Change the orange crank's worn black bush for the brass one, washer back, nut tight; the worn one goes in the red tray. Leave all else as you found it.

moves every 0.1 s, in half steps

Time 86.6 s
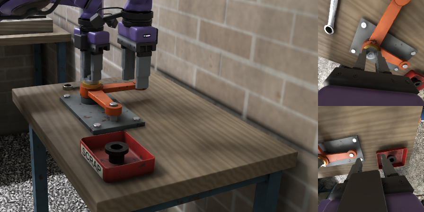C521 R491583488500600500549500413058e452520414 L460597539500600500579500439029e402548600

L498500499500360500500
L500500500500360500500e493452495
L500498500500362500500
L500498500500362500500e493450489
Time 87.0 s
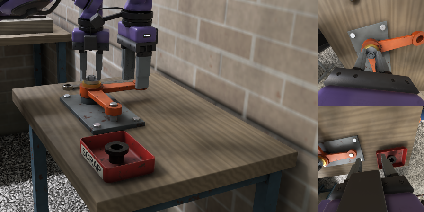C521 R491583488500600500549500413058e452520414 L459597539500600500598500519029e401539599

L500498500500362500500
L500500500500360500500e493450483
L500500500500360500500
L500500500500360500500e493452478
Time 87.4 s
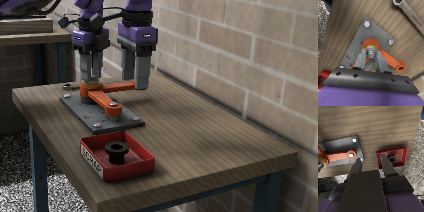C521 R491583488500600500549500413058e452520414 L460597539500600500550500586029e400529596

L499498502500362500500
L499498502499370502500e491456476
L500500500500408500500
L500500500
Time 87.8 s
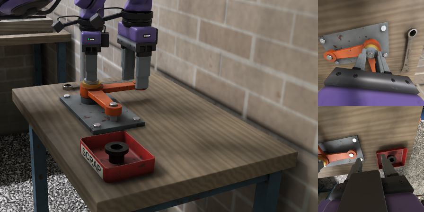C521 R491583487500600500549500413058e452520414 L460597539500600500483500599029e398521592

L500500500500486500500
hold
hold
L498500499500518500471
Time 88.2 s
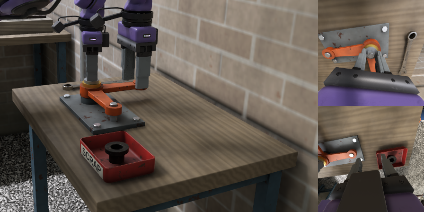C521 R491583488500600500549500413058e452520414 L460597539500600500480500598029e398520591

L496500499500542500500
L498500499500578500500e506532519
L498500499500608500500
L498500499500626500500e510554527
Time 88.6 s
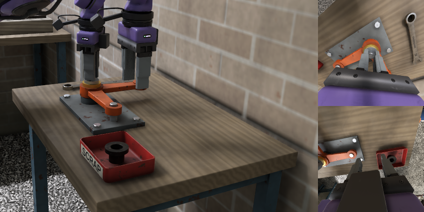C521 R491583488500600500549500413058e452520414 L460597539500600500528500596018e399524594

L498500499500634500500
L498500499500634500500e509556522
L498500499500636500500
L498500499499636502500e509556516
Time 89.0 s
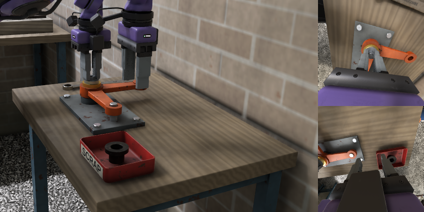C521 R491583488500600500549500413058e452521414 L460597539500600501589499545018e400533598

L498500499499636502500
L498500499499634502500e507556511
L498500499500634500500
L498500499500634500500e507554505
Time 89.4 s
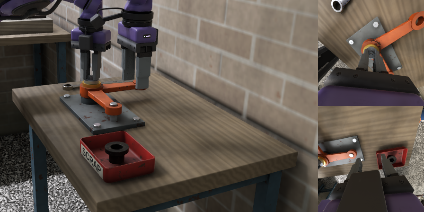C521 R491583487500600500549500413058e452521414 L459597539500600501594500466018e402543599

L498500499500634500500
L498500499499634502500e506556500
L498500499499632502500
L498500499499614502500
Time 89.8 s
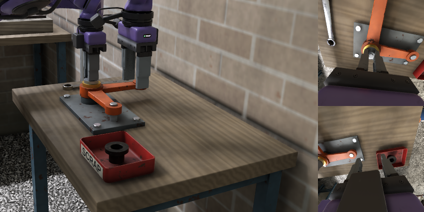C521 R491583488500600500549500413058e452520414 L459597539500600501540501408018e403551600

L498500499498592499500e500536500
L498500499498574499500
L498500499498570499500
L498500499500570500500e502532494
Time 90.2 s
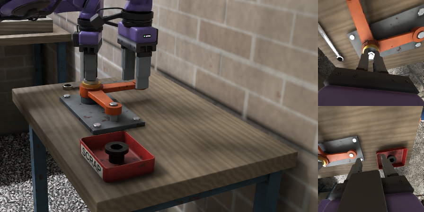C521 R491583488500600500549500413058e452521414 L459597539500600500495500400018e403557599

L500500500500568500500
L500500500500548500500
L500500500500526500500
hold
